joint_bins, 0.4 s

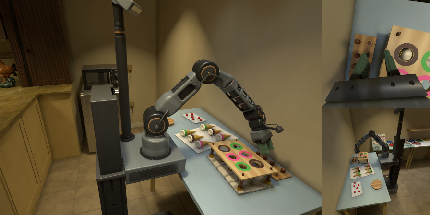R joints 11 37 97 -47 38 95, 571 -185 1003, 19 -49 -85, -94 -35 0, 38. Torso joints 580. Base. Camera -158 -756 1522, 29 88 -37, 95 -31 1

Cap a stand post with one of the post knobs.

139 175 62 162 112 39 102 128 128 128 128
